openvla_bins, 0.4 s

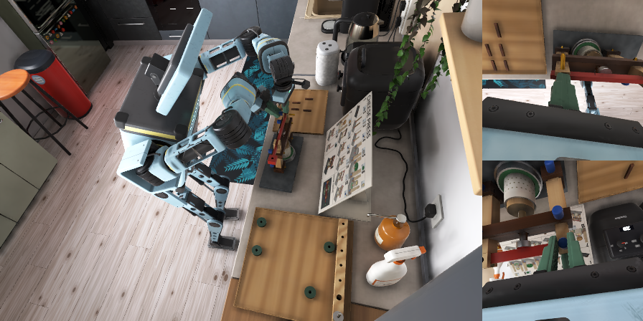R 152 -199 1258, 79 49 37, 26 -82 52, 16. L 182 -208 1227, 19 57 80, -44 78 -45, 0. Base. Camera 2028, -17 -56 -81

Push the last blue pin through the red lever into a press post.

123 127 130 128 128 128 78 128 128 128 128 128 128 0 128 128 128
